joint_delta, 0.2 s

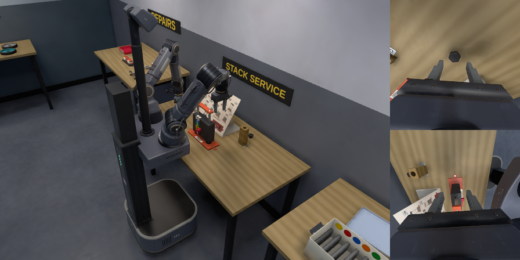R joints 23 19 45 111 -34 67 -52, 387 -165 1052, 0 1 -100, -100 -1 0, 54. L joints 2 48 -33 111 20 19 91, 391 349 801, 1 -1 -100, 73 69 0, 56. Torso joints 559. Base. Camera -500 -1262 1897, 44 68 -58, 84 -54 0

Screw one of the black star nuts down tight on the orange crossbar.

R568482502510499484439500 L502520503496511486512500 B500500500
